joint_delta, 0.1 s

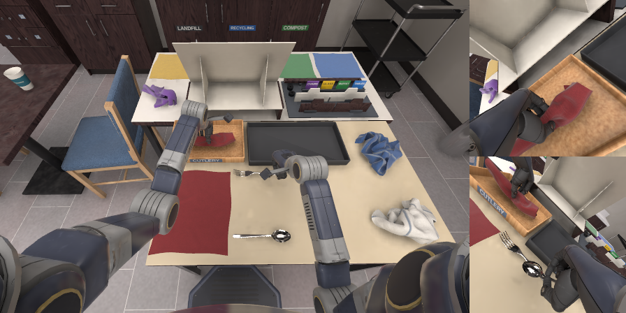R joints 40 3 -46 102 4 -67 -4, 467 -151 64, 0 0 -100, 98 18 0, 0, tips 18 38 107, 19 51 108, 7 45 64, -10 42 57, -22 41 52. L joints -8 41 -6 52 -2 -67 14, 628 106 47, -19 0 -98, -98 -1 19, 3, tips 16 -39 123, 21 -57 125, 4 -55 124, -13 -53 122, -27 -55 110. Torso joints 708. Base. Head 0 56. Camera 105 0 707, 56 0 -83, 0 -100 0

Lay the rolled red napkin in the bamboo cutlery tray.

Rt501505498i501498499m500500500r500500500l500500500 L501505499477496537502497t500488495i499509497m500503499r500501499l500501500 B500500500
